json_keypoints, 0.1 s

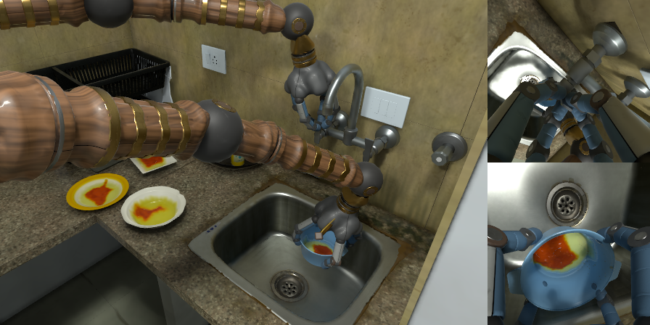R 819 -260 824, 0 29 -96, 71 68 21, 117, tips 0 -66 178, 66 1 179, 0 70 178, -67 0 179. L 920 -149 1137, 24 -20 -95, 97 5 23, 1, tips 0 7 177, 20 2 178, 0 -14 178, -16 1 177. Camera 125 -584 1589, 62 56 -55, 67 -74 0
{"right": {"points": [818.8, -295.2, 938.5, 770.9, -306.6, 809.4, 867.5, -214.1, 837.9], "thumb": [0.0, -66.5, 178.5], "index": [66.4, 1.2, 178.6], "middle": [-0.4, 69.8, 178.5], "ring": [-67.2, 0.4, 178.6]}, "left": {"points": [891.1, -125.4, 1250.8, 929.8, -148.8, 1139.2, 909.5, -149.8, 1134.3], "thumb": [0.0, 6.8, 176.5], "index": [20.3, 1.6, 178.0], "middle": [0.0, -13.8, 177.9], "ring": [-15.9, 0.9, 177.3]}}

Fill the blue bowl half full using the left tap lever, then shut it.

{"right": {"points": [818.1, -294.6, 938.4, 775.6, -300.8, 811.0, 861.4, -218.6, 836.2], "thumb": [-1.0, -60.2, 178.3], "index": [49.8, 7.3, 176.3], "middle": [-3.0, 46.7, 174.7], "ring": [-45.6, 7.4, 174.6]}, "left": {"points": [890.7, -125.1, 1252.7, 929.2, -148.5, 1141.1, 909.7, -149.5, 1136.4], "thumb": [0.0, -9.8, 164.9], "index": [-8.5, -0.5, 159.1], "middle": [0.2, 13.8, 158.9], "ring": [12.0, -0.4, 158.8]}}
